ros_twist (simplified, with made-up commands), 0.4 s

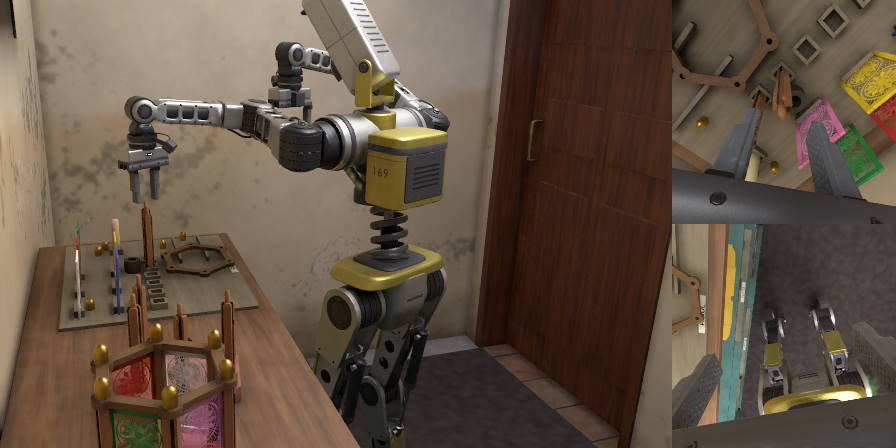R 342 9 331, 0 0 -100, 0 -100 0, 110. L 405 407 206, -1 0 -100, -11 99 0, 40. Base. Camera -1016 1147 633, 68 -67 -30, -69 -72 3

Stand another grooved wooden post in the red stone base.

right_twist: {linear: {x: 0.000, y: 0.000, z: 0.000}, angular: {x: 0.00, y: 0.00, z: 0.00}}
right_gripper: {position: 0.110}
left_twist: {linear: {x: 0.003, y: -0.003, z: -0.014}, angular: {x: -0.02, y: 0.00, z: 0.00}}
left_gripper: {position: 0.040}
cmd_vel: {linear: {x: 0.000, y: 0.000}, angular: {z: 0.000}}
